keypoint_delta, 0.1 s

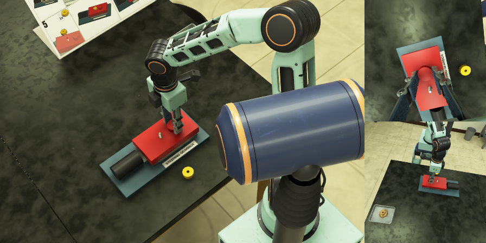R -131 1206 819, 0 100 0, 62 0 -78, 34. Base. Camera 1295, -7 83 56, 100 9 0

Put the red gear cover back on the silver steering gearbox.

R498501501522500473479500527 B500500500
